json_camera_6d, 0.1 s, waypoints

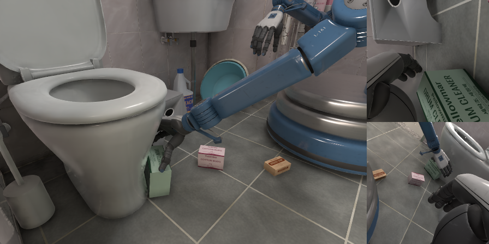R 462 -386 1059, 2 90 44, -70 33 -64, 136, tips 21 -16 175, 30 148 177, 6 149 178, -18 150 173, -40 147 146. L -114 126 756, -65 76 4, 35 35 -87, 136, tips 25 33 164, 29 -171 162, 6 -172 162, -18 -172 157, -41 -167 130. Camera 574, -2 -89 -45
{"right": {"position": [0.462, -0.386, 1.059], "rotation": [0.716, 0.299, -0.631, -0.698, 0.329, -0.636], "gripper": 0.136, "thumb": [0.021, -0.016, 0.175], "index": [0.030, 0.148, 0.177], "middle": [0.006, 0.149, 0.178], "ring": [-0.018, 0.150, 0.173], "little": [-0.040, 0.147, 0.146]}, "left": {"position": [-0.114, 0.126, 0.756], "rotation": [0.673, 0.553, 0.491, 0.346, 0.351, -0.870], "gripper": 0.136, "thumb": [0.025, 0.033, 0.164], "index": [0.029, -0.171, 0.162], "middle": [0.006, -0.172, 0.162], "ring": [-0.018, -0.172, 0.157], "little": [-0.041, -0.167, 0.130]}}

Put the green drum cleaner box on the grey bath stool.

{"right": {"position": [0.462, -0.385, 1.058], "rotation": [0.710, 0.300, -0.637, -0.704, 0.329, -0.630], "gripper": 0.136, "thumb": [0.021, -0.015, 0.175], "index": [0.030, 0.148, 0.177], "middle": [0.006, 0.149, 0.178], "ring": [-0.018, 0.150, 0.173], "little": [-0.040, 0.147, 0.146]}, "left": {"position": [-0.061, 0.112, 0.732], "rotation": [0.674, 0.537, 0.506, 0.306, 0.421, -0.854], "gripper": 0.136, "thumb": [0.053, 0.040, 0.158], "index": [0.029, -0.171, 0.162], "middle": [0.006, -0.172, 0.162], "ring": [-0.018, -0.172, 0.157], "little": [-0.041, -0.169, 0.129]}}
